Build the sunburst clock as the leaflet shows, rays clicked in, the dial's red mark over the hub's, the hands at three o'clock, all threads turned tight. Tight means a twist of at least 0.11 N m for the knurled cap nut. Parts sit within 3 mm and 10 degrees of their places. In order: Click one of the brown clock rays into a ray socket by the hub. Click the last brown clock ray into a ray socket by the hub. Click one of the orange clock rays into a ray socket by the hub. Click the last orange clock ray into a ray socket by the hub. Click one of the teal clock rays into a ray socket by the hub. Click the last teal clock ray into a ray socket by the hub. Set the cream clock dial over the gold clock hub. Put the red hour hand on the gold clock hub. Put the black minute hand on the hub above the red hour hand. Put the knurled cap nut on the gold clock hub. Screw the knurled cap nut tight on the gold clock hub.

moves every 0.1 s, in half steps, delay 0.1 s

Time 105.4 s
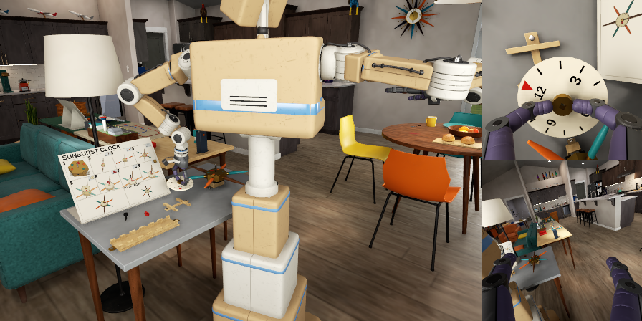C518 R646537540445514582582527551126t500426646i500574647e632517452 L430636593487597519456477587023t500521630i500482630e390532579

L514470544505576517500
L516470548505576517500
L517474546502576514500
L520474549499576514500
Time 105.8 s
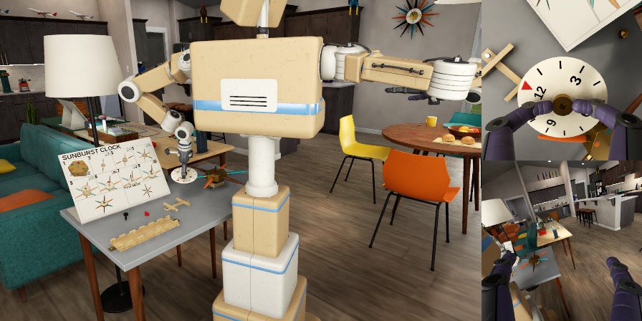C518 R646537540445514582582527551126t500426646i500574647e632517452 L434630603489595529514473595023t500521630i500482630e390529584

L523476549496576515500
L527478547494576513500
L530482546492574514500
L529486544489574514500
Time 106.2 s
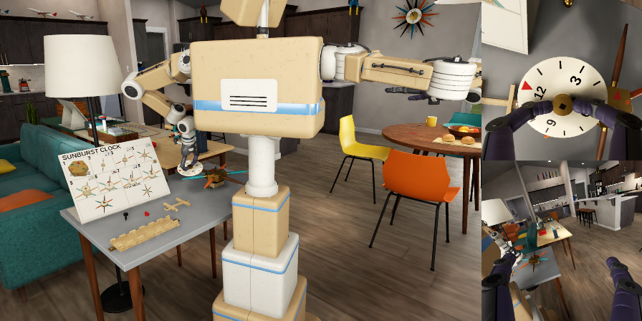C518 R646537540445514582582527551126t500426646i500574647e632517452 L440626612495596529560480577023t500521630i500482630e392528589

L533488542486576514500
L536492538484576513500
L539494538483576512500
L541498538480574512500
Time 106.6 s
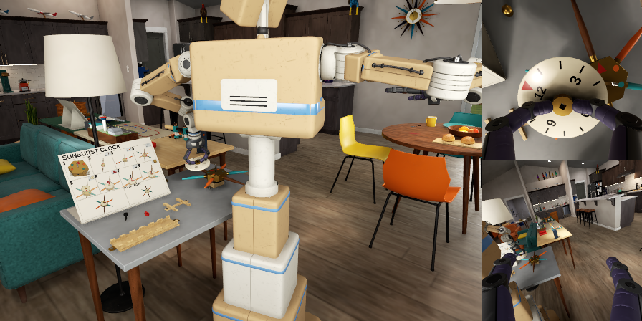C518 R646537540445514582582527551126t500426646i500574647e632517452 L448624621500598520594493533023t500521630i500482630e398537595

L549502538480572510500e560532563
L555504541479570507500e567512576
L558506546481554505500e576510575
L557508545485534503500e574508564
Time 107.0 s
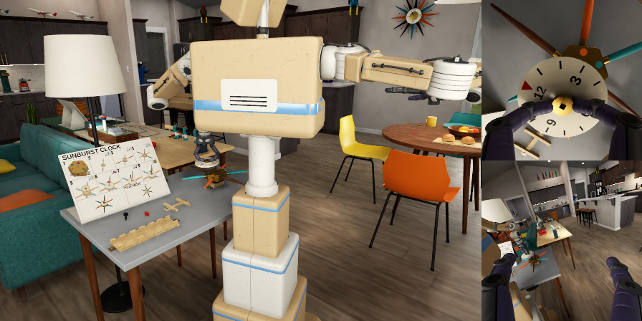C518 R646537541445514582582527551126t500426646i500574647e632517452 L460626630500600504599500484023t500521630i500482630e412542609

L542512533492518501500e558506543
L524512519e532504520
L508508506e512502507
hold
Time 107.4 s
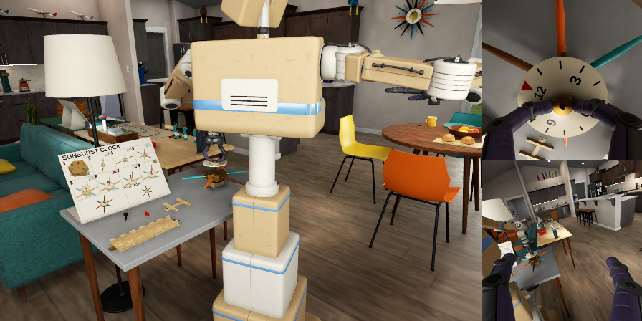C518 R646537540445514582582527551126t500426646i500574647e632517452 L466629635500600500597500476023t500521630i500482630e420543615

L498498499
hold
hold
hold
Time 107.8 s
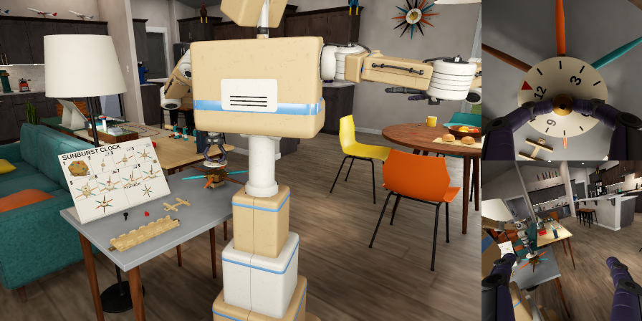C518 R646537540445514582582527551126t500426646i500574647e632517452 L466629635500600500597500477023t500521630i500482630e420543615

L497498498
hold
hold
hold
hold
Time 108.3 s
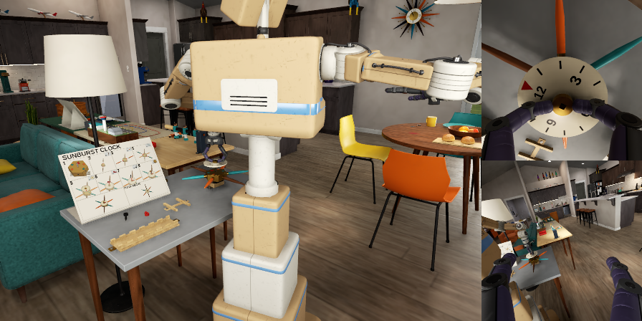C518 R646537540445514582582527551126t500426646i500574647e632517452 L466629635500600500597500477023t500521630i500482630e420543615

L500496497498502499500
L500500497e502492507
L498504499500502500500e502492507
L496508499e503496505
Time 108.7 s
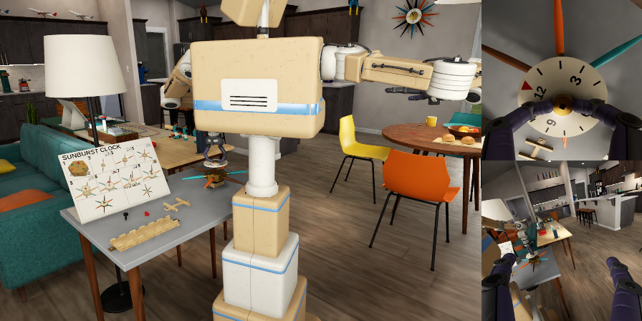C518 R646537540445514582582527551126t500426646i500574647e632517452 L466630634500600500597500475023t500521630i500482630e420542616

L497508498e503498502
L497508498e503498502
L498508499e503496505
L498508499
